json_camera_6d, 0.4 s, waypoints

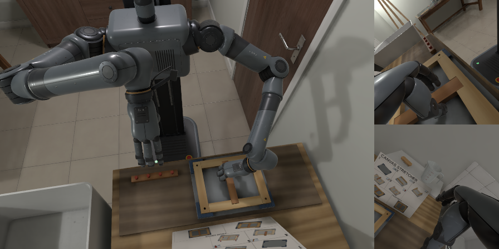R -89 50 646, 3 52 85, 10 85 -52, 96, tips 17 -13 122, 29 106 123, 6 107 125, -18 107 121. L 188 214 1046, 1 46 89, 99 -11 5, 40, tips 17 -19 123, 26 -75 124, 6 -76 124, -15 -75 121. Base. Camera 1065, -3 -52 -85
{"right": {"position": [-0.089, 0.050, 0.646], "rotation": [0.994, -0.102, 0.031, 0.103, 0.848, -0.519], "gripper": 0.096, "thumb": [0.017, -0.013, 0.122], "index": [0.029, 0.106, 0.123], "middle": [0.006, 0.107, 0.125], "ring": [-0.018, 0.107, 0.121]}, "left": {"position": [0.188, 0.214, 1.046], "rotation": [-0.123, -0.882, 0.454, 0.992, -0.114, 0.048], "gripper": 0.040, "thumb": [0.017, -0.019, 0.123], "index": [0.026, -0.075, 0.124], "middle": [0.006, -0.076, 0.124], "ring": [-0.015, -0.075, 0.121]}, "base": [0.000, 0.000, 0.000]}

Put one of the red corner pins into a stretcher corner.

{"right": {"position": [-0.090, 0.049, 0.646], "rotation": [0.994, -0.102, 0.031, 0.103, 0.848, -0.520], "gripper": 0.096, "thumb": [0.017, -0.013, 0.122], "index": [0.029, 0.106, 0.124], "middle": [0.006, 0.107, 0.125], "ring": [-0.018, 0.107, 0.121]}, "left": {"position": [0.171, 0.202, 1.026], "rotation": [-0.174, -0.866, 0.470, 0.985, -0.158, 0.074], "gripper": 0.039, "thumb": [0.017, -0.019, 0.123], "index": [0.026, -0.074, 0.124], "middle": [0.006, -0.075, 0.124], "ring": [-0.015, -0.074, 0.121]}, "base": [0.000, 0.000, 0.000]}
